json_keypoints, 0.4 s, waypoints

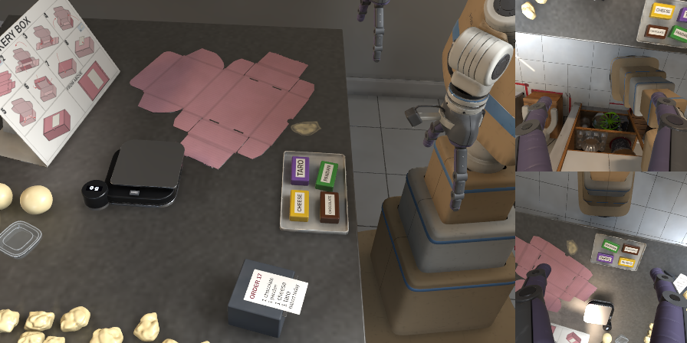R 346 -24 395, 0 0 -100, 0 100 0, 126, tips 0 -74 146, 0 74 147. L 305 361 375, 0 0 -100, 0 -100 0, 126, tips 0 75 146, 0 -74 147. Base. Camera 703 1040 1114, -8 -69 -72, -99 10 2
{"right": {"points": [346.3, -23.3, 515.2, 346.1, -96.7, 395.4, 346.0, 49.4, 395.0], "thumb": [0.0, -74.4, 146.1], "index": [0.0, 73.6, 146.7]}, "left": {"points": [305.4, 361.1, 495.2, 305.2, 287.9, 375.3, 305.2, 434.0, 375.1], "thumb": [0.0, 74.5, 146.0], "index": [0.0, -74.1, 146.5]}, "base": [0.0, 0.0, 0.000]}

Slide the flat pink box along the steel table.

{"right": {"points": [346.3, -23.7, 515.2, 346.2, -97.1, 395.4, 346.1, 49.0, 395.0]}, "left": {"points": [305.5, 360.6, 495.4, 305.4, 287.5, 375.5, 305.3, 433.6, 375.4]}, "base": [-15.5, -115.8, -0.065]}
